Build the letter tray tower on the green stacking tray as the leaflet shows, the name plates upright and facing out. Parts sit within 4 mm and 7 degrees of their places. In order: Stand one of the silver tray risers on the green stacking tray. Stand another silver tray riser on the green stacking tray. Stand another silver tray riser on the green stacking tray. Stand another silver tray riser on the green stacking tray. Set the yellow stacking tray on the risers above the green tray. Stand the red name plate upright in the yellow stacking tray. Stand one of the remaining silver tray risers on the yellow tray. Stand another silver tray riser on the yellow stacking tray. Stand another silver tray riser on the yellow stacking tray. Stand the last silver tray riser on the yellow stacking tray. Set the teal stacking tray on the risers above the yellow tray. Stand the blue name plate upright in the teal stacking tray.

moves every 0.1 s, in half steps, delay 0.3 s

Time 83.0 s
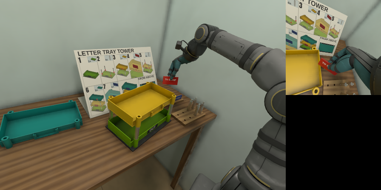C530 R538558397475595479488518598000t512533604i520544605m505544606e580527309

R478500445516456510500
R478502447515456508500
R478504447515458508500
R478506443515458508500
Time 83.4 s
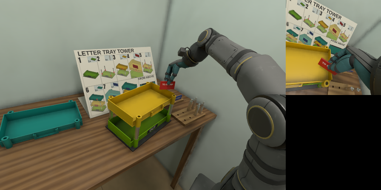C530 R534559387475595481467510594000t512533604i520544605m505544606e564529296

R475508437513458506500
R469512428513458506500e493514451
R469518428511464505500e491518449
R475524439507474503500e490518455
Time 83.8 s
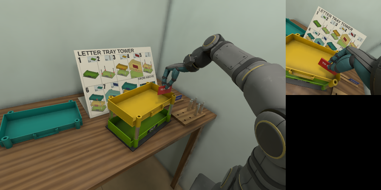C530 R530560377475596485444499583000t512533604i520544605m505544606e563530288

R482522458502484502500
R491514481
hold
R500502502
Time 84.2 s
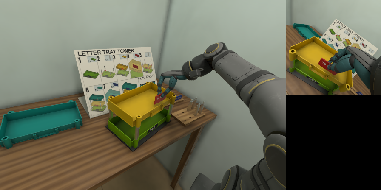C530 R525563365475596486427491568000t512533604i520544605m505544606e561533279

hold
hold
hold
hold
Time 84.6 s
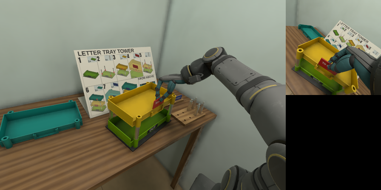C530 R524565362475596486425490565000t512533604i520544605m505544606e561534277

hold
R501500504
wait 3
Rt500513495m500493496
R498504500498502500500
R498508498498506500500
R498512498496506501500
